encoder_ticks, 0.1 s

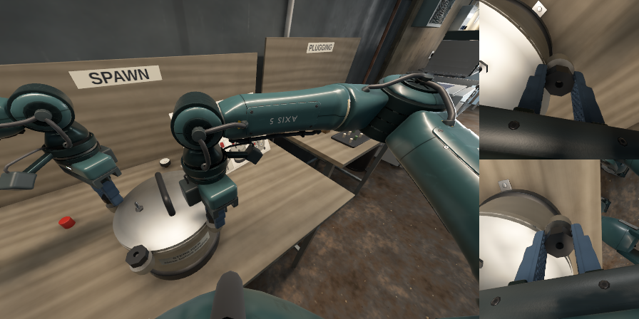R joints 104 9 -88 109 -75 90 -22, 314 37 182, 0 -1 -100, -84 -54 1, 29. L joints 127 65 -117 121 -74 89 24, 373 282 183, 0 1 -100, 46 89 1, 29. Torso joints 294. Base. Camera 115 -5 476, 80 -4 -60, -5 -100 0
3234,2152,1051,3291,1197,3075,1792,29,3495,2793,718,3420,1207,3064,2324,29,294,0,0,2048

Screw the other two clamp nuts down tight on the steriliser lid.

3261,2148,1028,3288,1211,3048,2113,25,3469,2793,747,3415,1204,3076,2007,26,294,0,0,2048
